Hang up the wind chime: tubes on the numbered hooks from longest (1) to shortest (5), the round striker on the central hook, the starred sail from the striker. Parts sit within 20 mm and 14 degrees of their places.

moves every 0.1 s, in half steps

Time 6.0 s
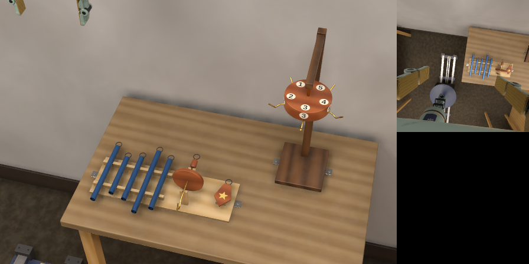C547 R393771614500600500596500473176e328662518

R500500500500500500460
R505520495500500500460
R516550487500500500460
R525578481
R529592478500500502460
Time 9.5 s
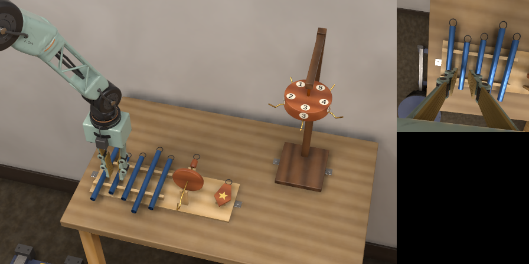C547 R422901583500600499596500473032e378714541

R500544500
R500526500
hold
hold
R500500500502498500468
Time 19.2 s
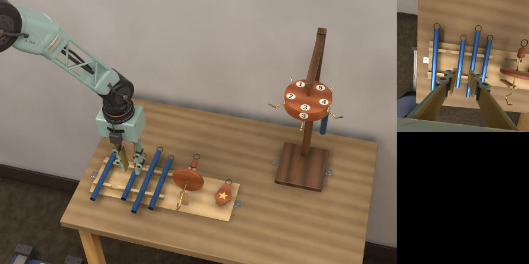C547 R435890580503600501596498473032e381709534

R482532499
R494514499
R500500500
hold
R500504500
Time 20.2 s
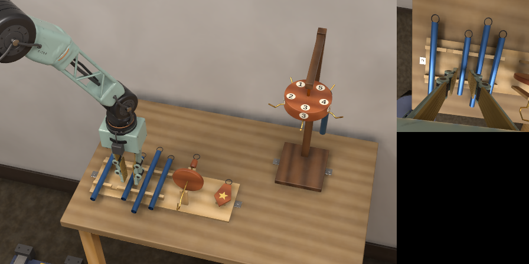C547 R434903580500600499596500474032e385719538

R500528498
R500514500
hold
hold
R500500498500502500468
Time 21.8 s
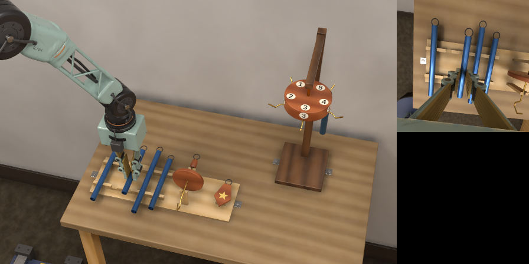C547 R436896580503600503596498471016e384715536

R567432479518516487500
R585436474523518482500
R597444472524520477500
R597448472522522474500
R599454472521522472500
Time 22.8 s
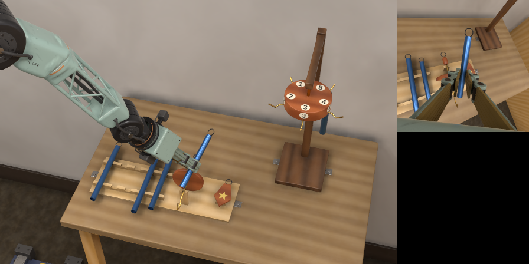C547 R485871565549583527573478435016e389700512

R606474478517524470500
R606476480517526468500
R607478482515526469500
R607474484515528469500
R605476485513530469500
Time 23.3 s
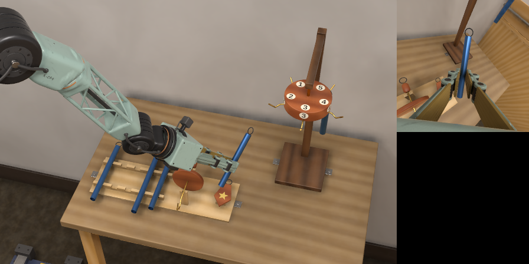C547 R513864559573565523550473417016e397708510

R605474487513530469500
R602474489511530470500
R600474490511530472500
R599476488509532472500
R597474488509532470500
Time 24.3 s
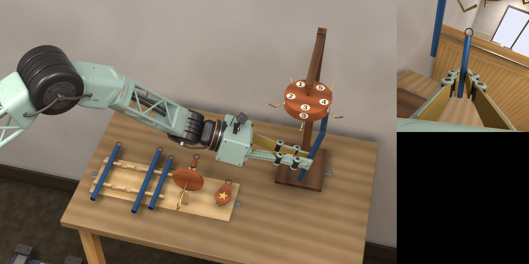C547 R564850550595525483488482402016e411743521

R583466489509528470500
R577464490509528470500
R570460491511526470500
R554456494509522470500
R536454497507518472500
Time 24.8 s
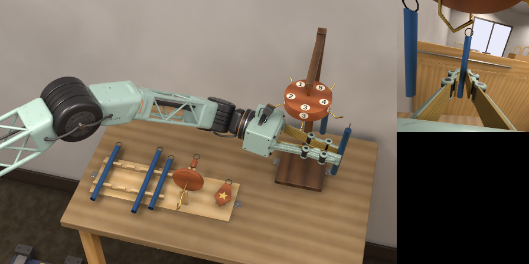C547 R581840546592509462463494407016e416772527

R513454506504510479500
R498458511501506486500
R494472509
R497490507
hold
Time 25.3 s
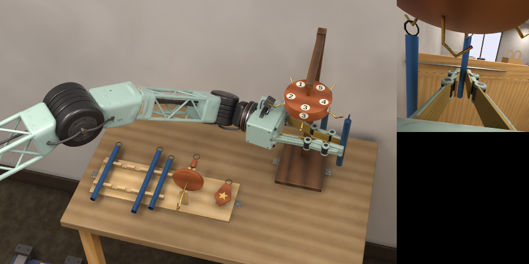C547 R583832547590501457457500410016e416778529

hold
hold
R493504507
R484508513
R480510514
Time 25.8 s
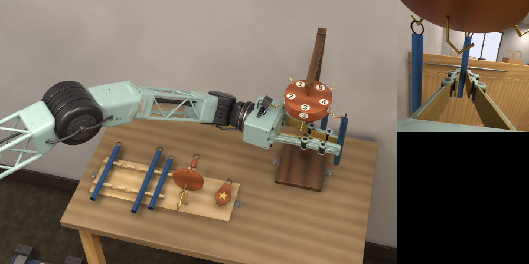C547 R580833549591500458458500409016e415778530

R482512511500502500500
R483518509
R484520511
R487520508
R489518508
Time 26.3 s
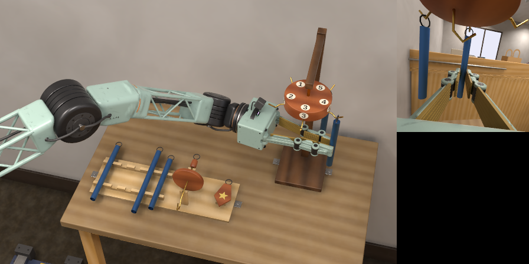C547 R577838551590500457457500410016e414779532

R493510505
hold
hold
R500502500500500500516
hold
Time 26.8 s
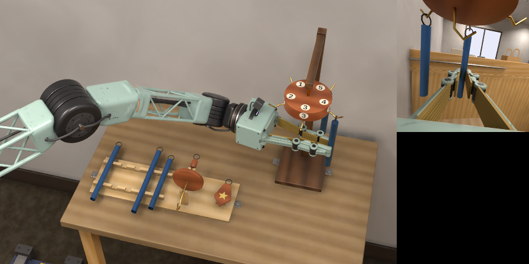C547 R576838552590500457457500410020e414780533

hold
hold
hold
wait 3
R479500510
R457502520500498500500
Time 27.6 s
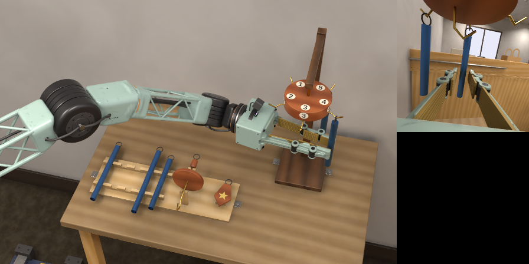C547 R575839552590500457457500410032e413778533

R436506530497492505500
R430516529494486511500
R429520525493478516500
R433526523491472520500
R438530516492470524500
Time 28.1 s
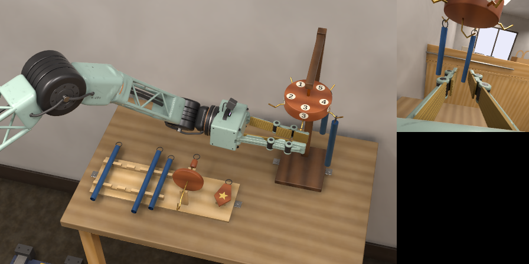C547 R558842560596505473473492404032e407756535

R441530513493470526500
R441528511493470526500
R439528511492468524500
R437530512492468524500
R439528511491468526500
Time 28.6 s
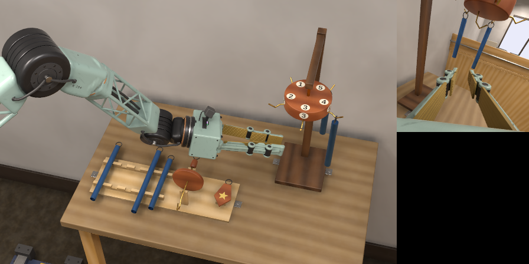C547 R541850564597522499503483402032e403734527

R439528509491466526500
R436528508493466526500
R433530510490466524500
R433528510490466524500
R430528509491466526500
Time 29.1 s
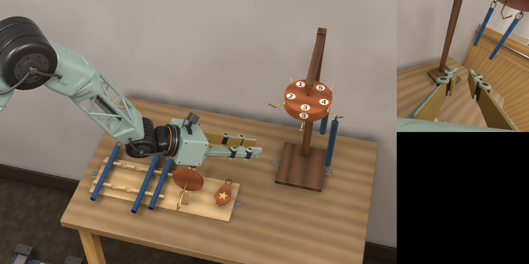C547 R525857567588541523534478409032e400719518

R430528509491466526500
R427528511489466527500
R425530512487466527500
R421528513484466525500
R417528515482468526500
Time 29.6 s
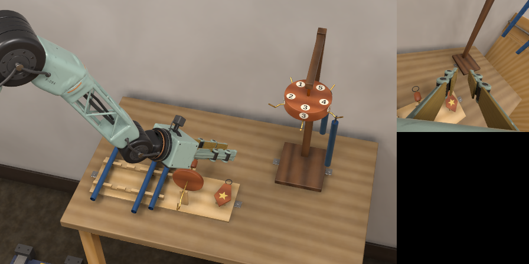C547 R506864570569560540562478425032e398709510

R415530516480472526500
R412530518476474527500
R408530521472478525500
R409528525469482522500
R413526524467484518500
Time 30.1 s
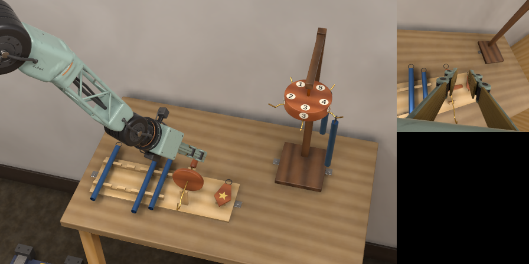C547 R483871576548580537580479443032e391703513

R417526523469488518500
R415530524466490516500
R405534526464490513500
R397538527461490509500
R401542524461490507500
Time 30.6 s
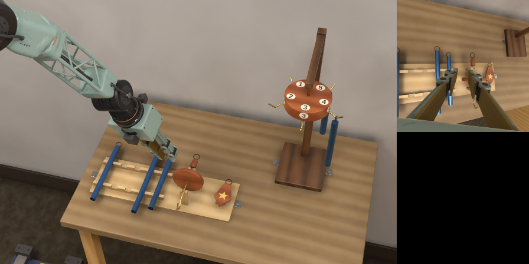C547 R461878582535593515587474459032e380702528

R404548520460490505500
R408552517464490501500
R429552511471492497500
R458556506479494496500
R482542501
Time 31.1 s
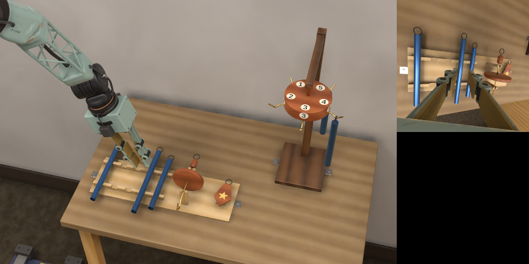C547 R442891586534594492590465474032e371712547

R494522501496498499500
R498502498
hold
hold
hold
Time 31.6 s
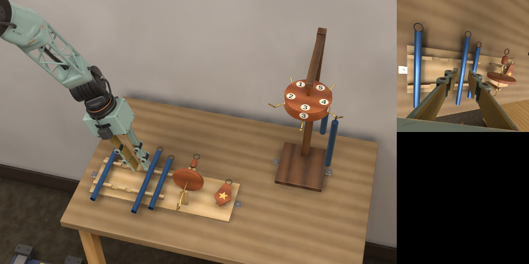C547 R441894586535593490590464475032e371714549

R510522498
R517542495
R519552494
R516540497
R512530498
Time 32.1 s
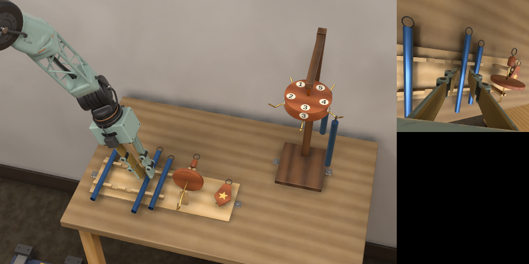C547 R444904585535593490590464475032e375721550

R510524498
R504512499
hold
R500500500500500500500
R500500500500500500468
hold
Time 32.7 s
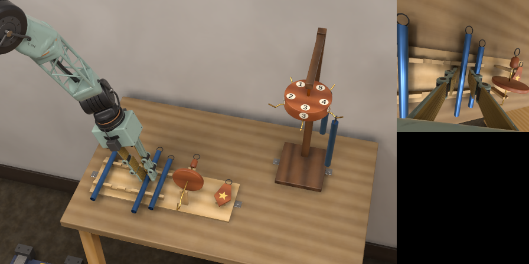C547 R445906585535593490590464475032e377724551

hold
hold
hold
hold
hold
hold
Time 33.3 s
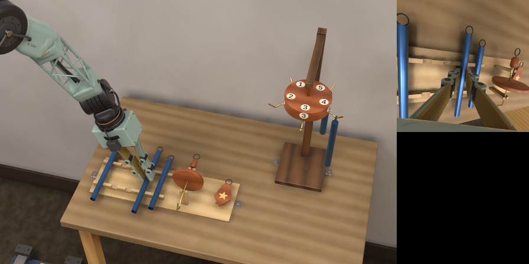C547 R445906585535593490590464475016e377724551

R500478500
R502454500
R510430498506500501500
R526424495512498500500
R548420493520496498500
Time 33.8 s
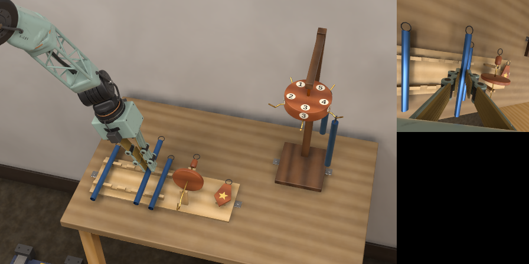C547 R449892585536593496590464474016e375714545

R566420492528494497500
R575424490532494496500
R578426492536494497500
R580430493538494497500
R586434494540492495500
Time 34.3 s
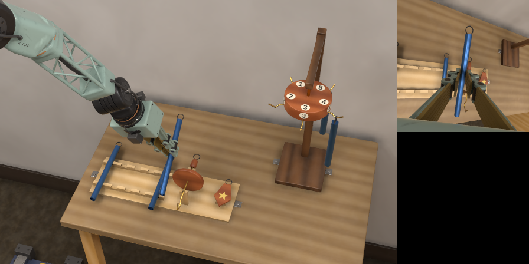C547 R468873582539589524590469469016e381701524

R585442497540492495500
R587444500540494495500
R589452506540492495500
R589460506540492495500
R589466510540490497500
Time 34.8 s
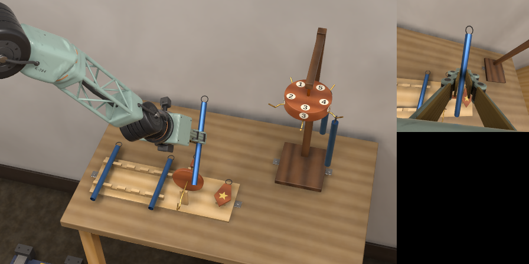C547 R490860582540575554591476466016e393701507

R588470512542490496500
R588476512540490497500
R588476512540488497500
R590474512540488499500
R589474510543488500500
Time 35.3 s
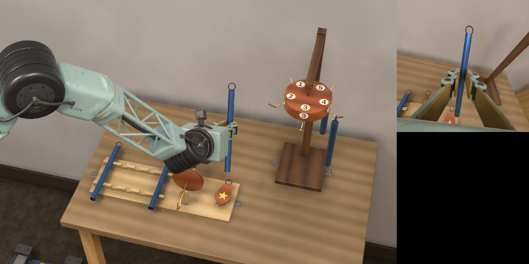C547 R513853585533553578594486469016e410717494

R589474510543488500500
R587474510542488498500
R587474508542488498500
R585472507542488498500
R580470504540488499500
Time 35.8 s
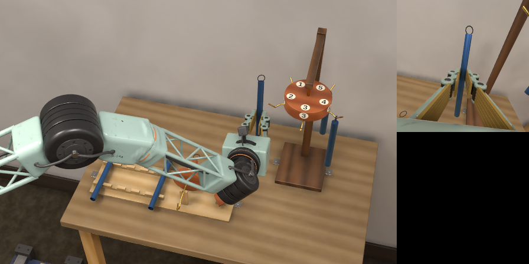C547 R535845587521526594598496479016e427745485

R576470502538490499500
R569466498538494499500
R562464495536496499500
R545462488528498499500
R526466485518500499500
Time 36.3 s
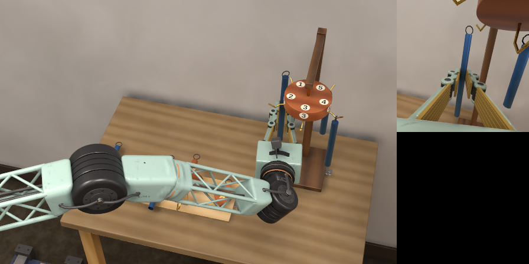C547 R550836585513503599599500487016e436778479

R510476490
hold
hold
R500502500
hold
hold
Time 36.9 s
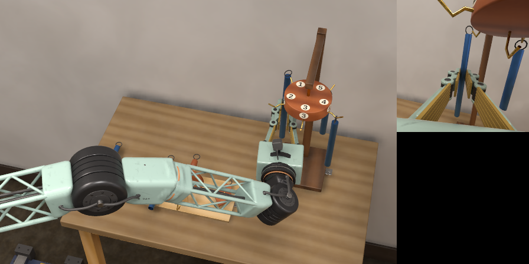C547 R551834584515500599599500485016e436779478

R504502491
R509504480
R512508475
R510512478
R507516482
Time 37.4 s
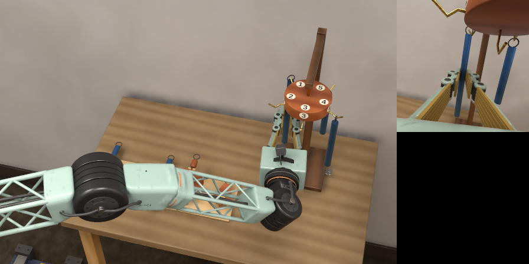C547 R553835579514501599599500486016e437782476

R505520485
R506520487
R506518489
R502510491
hold
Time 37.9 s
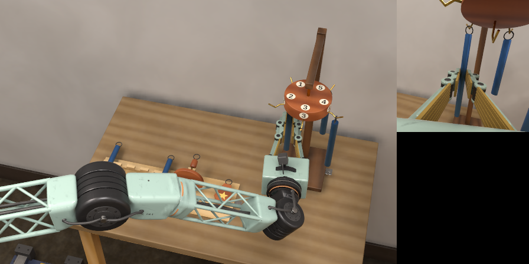C547 R554839576515500599599500485016e438787474

hold
hold
R500500500500500500516
hold
hold
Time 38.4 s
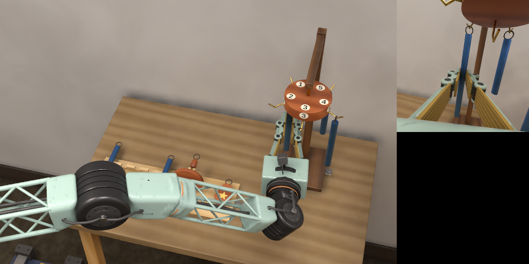C547 R554839576515500599599500485019e438786474

hold
hold
hold
hold
hold
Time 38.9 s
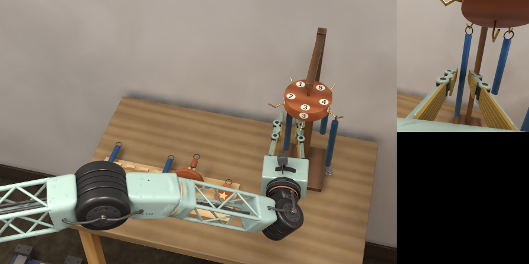C547 R554839576515500599599500485032e438786474

R498500478
R492502457498500500500
R474510448494502499500
R454518460488504500500
R434526486482508499500
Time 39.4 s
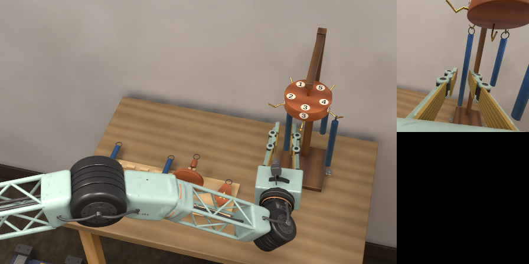C547 R549842567518503598598499482032e437774469

R426532506476508500500
R416536520472508501500
R409538525470510501500
R399540527468510502500
R395540527466510502500
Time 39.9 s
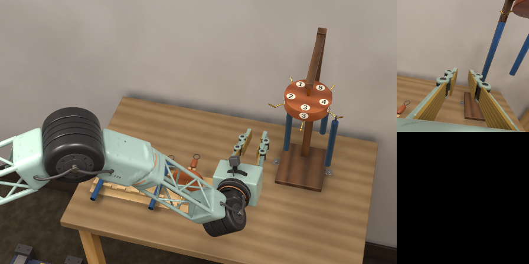C547 R528851571530522593595494470032e428743477

R397542527464510503500
R395538527466510502500
R395538527466510504500
R395538527466510504500
R395536527464510505500
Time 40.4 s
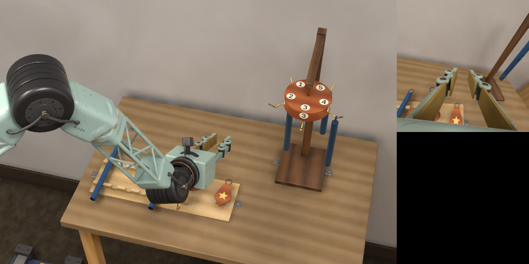C547 R501861577541545580591486461032e413720491

R397538525465510507500
R393538524465510507500
R392536522465510507500
R393536524465508508500
R392534522465508510500
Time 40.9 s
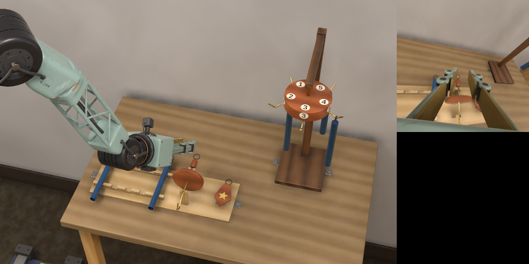C547 R475871583545566560588479458032e396707510

R394532522464506513500
R392530520462504515500
R394528520461502517500
R396528519463498521500
R400524520464496523500
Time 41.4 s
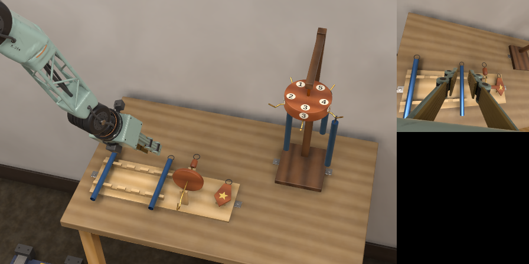C547 R448879588536586536590478462032e378699526

R407522515464496525500
R408522517466496525500
R403526516466496527500
R407528515471496528500
R413528514475496529500
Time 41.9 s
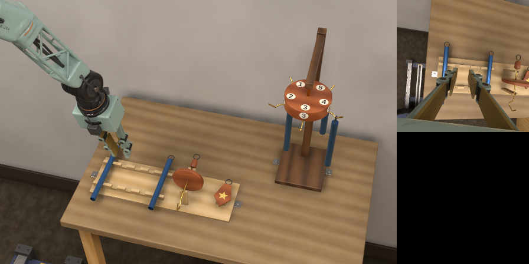C547 R425885592516598510595488470032e369701539

R427534513480496526500
R447542512486496521500
R469538508493498516500
R488522502
R498504500
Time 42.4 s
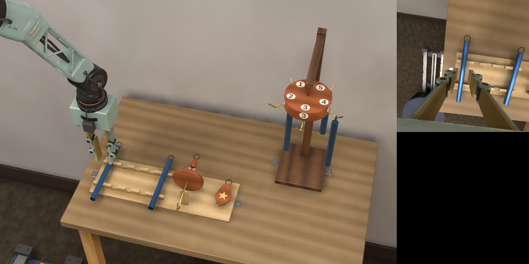C547 R413893594500600500596499473032e369710546

hold
hold
R500524500
R502546500
R502558500
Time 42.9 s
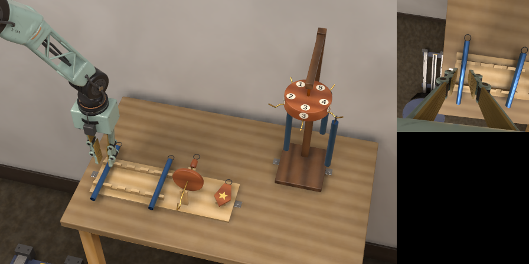C547 R413898594500600500596500473032e371713548

R500546500
R498534500
R500526502
R500512500
hold
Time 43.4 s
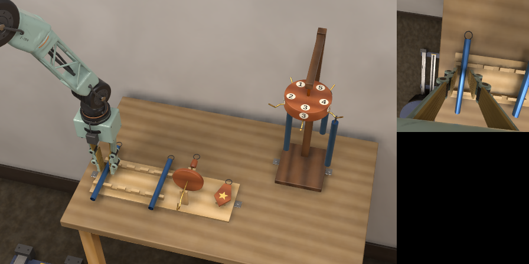C547 R413906594500600500596500473032e374719550

hold
R500500500500500500467
hold
hold
hold
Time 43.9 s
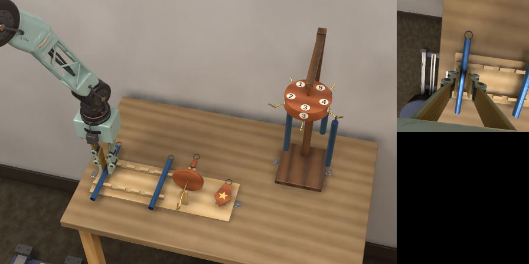C547 R413906594500600500596500473017e374719550

hold
hold
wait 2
R500476500
R504452499
R519430494505504495500
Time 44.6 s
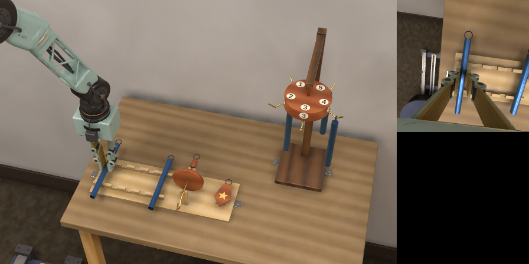C547 R413902594500600500596500473016e372716549

R539428491513510492500
R558432483520514486500
R574440480523518482500
R583448479524520477500
R585452478524520475500
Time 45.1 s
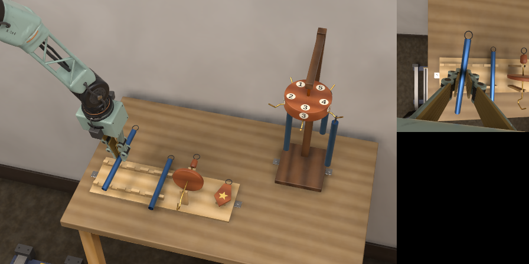C547 R429885590515598516591493460016e373701535

R583454479524520475500
R583454477526520473500
R583456477524520473500
R586456472524518473500
R587456474524520473500
